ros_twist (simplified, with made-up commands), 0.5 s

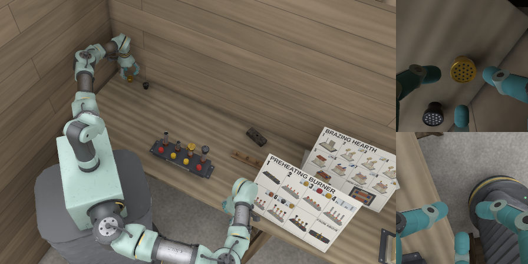R 515 -219 991, -1 0 -100, -100 1 1, 36, tips 0 -26 146, 23 13 146, -23 13 147. L 306 776 923, 7 7 -100, -25 97 5, 53, tips 0 34 147, 30 -17 147, -30 -17 146. Base. Camera 97 -568 2232, 28 51 -81, 93 -35 10

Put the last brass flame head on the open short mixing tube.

right_twist: {linear: {x: 0.000, y: 0.000, z: 0.000}, angular: {x: 0.00, y: 0.00, z: 0.00}}
right_gripper: {position: 0.036}
right_thumb: {thumb_x: 0.000, thumb_y: 0.000, thumb_z: 0.000}
right_index: {index_x: 0.000, index_y: 0.000, index_z: 0.000}
right_middle: {middle_x: 0.000, middle_y: 0.000, middle_z: 0.000}
left_twist: {linear: {x: 0.008, y: 0.008, z: -0.073}, angular: {x: 0.00, y: 0.00, z: 0.00}}
left_gripper: {position: 0.047}
left_thumb: {thumb_x: 0.000, thumb_y: -0.005, thumb_z: 0.001}
left_index: {index_x: -0.003, index_y: 0.002, index_z: 0.000}
left_middle: {middle_x: 0.005, middle_y: 0.003, middle_z: 0.001}
cmd_vel: {linear: {x: 0.000, y: 0.000}, angular: {z: 0.000}}
